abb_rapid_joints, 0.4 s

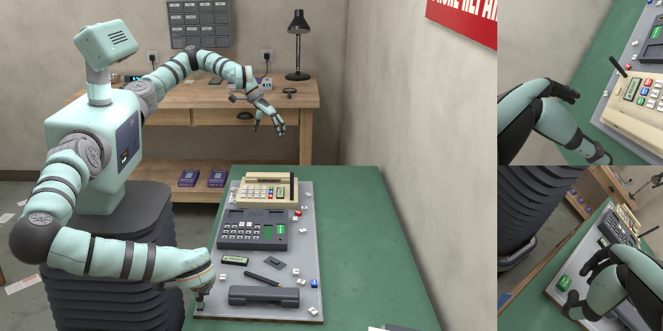R joints 27 89 -40 100 147 -74 -68, 374 -379 38, 0 0 -100, 0 100 0, 15, tips 14 20 91, 14 59 92, 6 37 63. L joints 93 89 -81 118 101 -58 46, 492 252 216, 0 0 -100, -91 42 0, 81, tips 13 10 103, 18 -89 104, 3 -90 105. Torso joints 258. Base. Camera 578 -1141 756, -10 90 -43, 99 10 -3
T_ROB_R: MoveAbsJ [27.0,89.4,-40.1,100.1,147.1,-73.5,-67.6], vmax, fine, tool0;
T_ROB_R: g_MoveTo 14.9;
T_ROB_R: Set_thumb [14.0,20.2,90.8];
T_ROB_R: Set_index [14.2,58.5,92.1];
T_ROB_R: Set_middle [5.5,36.8,62.6];
T_ROB_L: MoveAbsJ [93.0,89.3,-80.9,117.9,101.0,-58.0,45.8], vmax, fine, tool0;
T_ROB_L: g_MoveTo 80.6;
T_ROB_L: Set_thumb [12.7,10.3,103.3];
T_ROB_L: Set_index [17.8,-89.0,104.3];
T_ROB_L: Set_middle [3.5,-89.5,105.2];
Set_torso [257.9];
Set_base [0.0,0.0,0.0];

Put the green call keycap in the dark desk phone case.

T_ROB_R: MoveAbsJ [26.7,89.4,-40.1,100.4,146.9,-73.1,-67.6], vmax, fine, tool0;
T_ROB_R: Set_thumb [14.0,20.3,90.8];
T_ROB_R: Set_index [14.2,59.1,92.0];
T_ROB_R: Set_middle [5.4,36.6,62.3];
Set_base [0.2,0.1,0.0];
